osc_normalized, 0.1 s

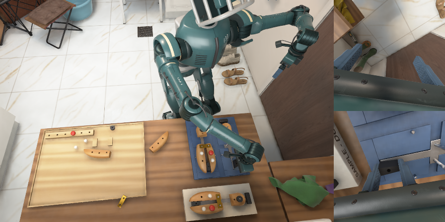R 618 -101 811, -1 0 -100, -94 34 1, 37. L 317 322 981, -1 0 -100, -39 92 0, 110. Base. Camera 653 -509 1756, -41 21 -89, 43 90 2

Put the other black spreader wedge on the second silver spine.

[-0.001, 0.000, -0.016, 0.000, 0.000, 0.000, 1.00, 0.000, 0.000, 0.000, 0.000, 0.000, 0.000, -1.00, 0.000, 0.000, 0.000]
